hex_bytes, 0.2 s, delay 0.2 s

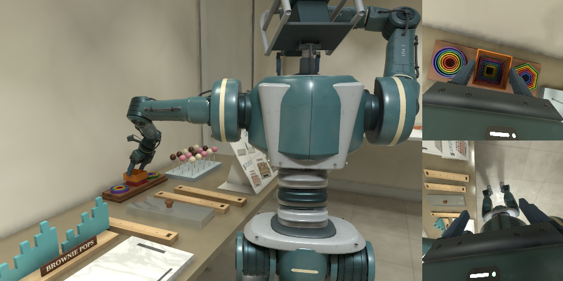R 292 25 1108, 0 100 0, 98 0 -17, 110. L -353 440 1395, -47 85 26, 48 0 88, 75. Base. Camera 527, 0 21 98, 100 2 0

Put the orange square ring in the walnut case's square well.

8008008008008008000007E380480E8008008005A7800800800
